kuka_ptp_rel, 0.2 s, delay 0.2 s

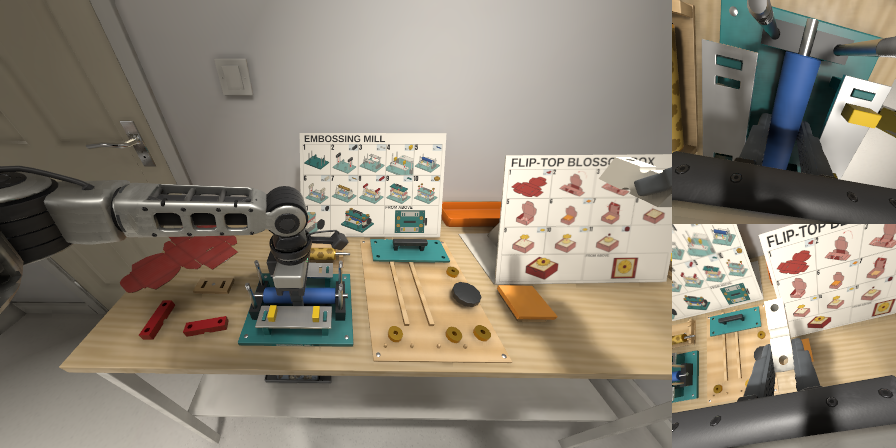R joints 122 95 -81 125 -88 92 30, 368 -394 316, 63 0 -78, 0 -100 0, 20. L joints 90 28 -100 104 87 -80 -15, 410 75 42, 0 0 -100, -100 1 0, 31. Torso joints 360. Base. Head 0 37. Camera 127 0 441, 80 0 -61, 0 -100 0

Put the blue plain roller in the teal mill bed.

R: PTP_REL {A1 -0.33, A2 -0.19, A3 -0.36, A4 1.29, A5 -0.37, A6 -0.61, A7 1.45}
R: GRIP(0.0)
L: PTP_REL {A1 0.59, A2 0.10, A3 0.25, A4 0.21, A5 0.60, A6 -0.39, A7 0.00}
L: GRIP(43.2)
SET_torso({t1 2.0})
